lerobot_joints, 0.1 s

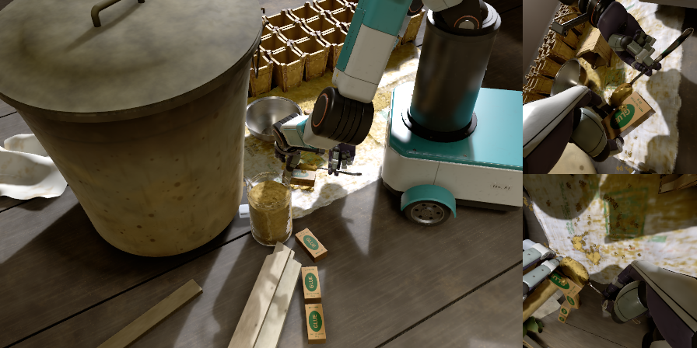R joints 20 9 -50 53 91 -28 57, 264 109 79, -3 100 -6, 5 -6 -100, 0, tips 15 41 121, 23 54 121, 6 55 122, -8 29 64, -17 31 56. L joints 42 38 -75 81 43 -29 -44, 385 148 83, 12 25 -96, -3 97 25, 36, tips 15 -19 122, 24 -71 123, 6 -71 122, -8 -28 65, -16 -31 57. Torso joints 6. Camera 186 1193 1204, 18 -67 -72, -98 -21 -4
{"right_j1.pos": 20.4, "right_j2.pos": 8.6, "right_j3.pos": -50.3, "right_j4.pos": 53.2, "right_j5.pos": 91.3, "right_j6.pos": -28.1, "right_j7.pos": 57.3, "right_grip.pos": 0, "right_thumb_x.pos": 14.8, "right_thumb_y.pos": 41.3, "right_thumb_z.pos": 120.6, "right_index_x.pos": 23.2, "right_index_y.pos": 53.6, "right_index_z.pos": 120.8, "right_middle_x.pos": 5.7, "right_middle_y.pos": 55.3, "right_middle_z.pos": 122.3, "right_ring_x.pos": -7.9, "right_ring_y.pos": 29.0, "right_ring_z.pos": 64.0, "right_little_x.pos": -17.2, "right_little_y.pos": 30.9, "right_little_z.pos": 56.3, "left_j1.pos": 42.0, "left_j2.pos": 38.2, "left_j3.pos": -74.9, "left_j4.pos": 80.9, "left_j5.pos": 42.8, "left_j6.pos": -28.6, "left_j7.pos": -44.3, "left_grip.pos": 39, "left_thumb_x.pos": 15.1, "left_thumb_y.pos": -19.4, "left_thumb_z.pos": 121.5, "left_index_x.pos": 23.8, "left_index_y.pos": -70.7, "left_index_z.pos": 123.1, "left_middle_x.pos": 6.5, "left_middle_y.pos": -71.1, "left_middle_z.pos": 122.5, "left_ring_x.pos": -7.7, "left_ring_y.pos": -28.2, "left_ring_z.pos": 65.0, "left_little_x.pos": -16.3, "left_little_y.pos": -30.9, "left_little_z.pos": 56.7, "t1.pos": 5.6}

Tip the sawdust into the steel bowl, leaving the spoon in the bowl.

{"right_j1.pos": 20.5, "right_j2.pos": 8.6, "right_j3.pos": -50.1, "right_j4.pos": 53.0, "right_j5.pos": 91.5, "right_j6.pos": -28.3, "right_j7.pos": 57.0, "right_grip.pos": 0, "right_thumb_x.pos": 17.1, "right_thumb_y.pos": 51.1, "right_thumb_z.pos": 116.7, "right_index_x.pos": 22.6, "right_index_y.pos": 48.3, "right_index_z.pos": 119.8, "right_middle_x.pos": 5.4, "right_middle_y.pos": 51.5, "right_middle_z.pos": 120.1, "right_ring_x.pos": -8.2, "right_ring_y.pos": 29.2, "right_ring_z.pos": 63.1, "right_little_x.pos": -17.0, "right_little_y.pos": 31.0, "right_little_z.pos": 57.4, "left_j1.pos": 42.1, "left_j2.pos": 38.1, "left_j3.pos": -75.0, "left_j4.pos": 80.7, "left_j5.pos": 42.9, "left_j6.pos": -28.6, "left_j7.pos": -44.4, "left_grip.pos": 24, "left_thumb_x.pos": 16.4, "left_thumb_y.pos": -29.9, "left_thumb_z.pos": 119.5, "left_index_x.pos": 22.8, "left_index_y.pos": -62.7, "left_index_z.pos": 121.9, "left_middle_x.pos": 6.3, "left_middle_y.pos": -66.8, "left_middle_z.pos": 121.4, "left_ring_x.pos": -7.9, "left_ring_y.pos": -28.3, "left_ring_z.pos": 63.2, "left_little_x.pos": -15.7, "left_little_y.pos": -31.0, "left_little_z.pos": 57.5, "t1.pos": 5.7}
